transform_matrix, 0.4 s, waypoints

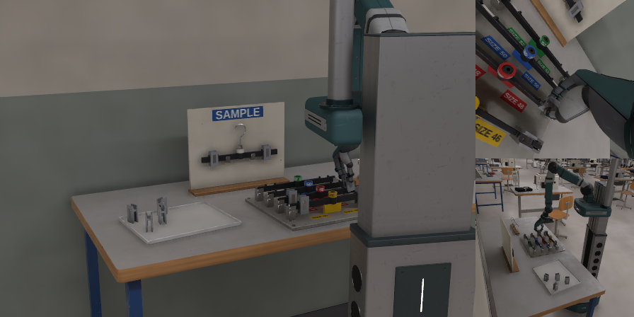R 463 -40 90, -14 -21 -97, 96 20 -18, 15, tips 15 31 124, 22 61 125, 4 62 125. Base. Camera -1288 591 593, 96 -15 -23, -16 -99 -1
matrix: -0.235 0.962 -0.137 0.463 0.956 0.203 -0.213 -0.040 -0.178 -0.181 -0.967 0.090; gripper: 0.015; thumb: 0.015 0.031 0.124; index: 0.022 0.061 0.125; middle: 0.004 0.062 0.125
base: 0.000 0.000 0.000

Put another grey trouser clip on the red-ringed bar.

matrix: -0.244 0.961 -0.135 0.463 0.953 0.212 -0.215 -0.038 -0.178 -0.181 -0.967 0.070; gripper: 0.001; thumb: 0.018 0.048 0.118; index: 0.021 0.048 0.120; middle: 0.005 0.055 0.122
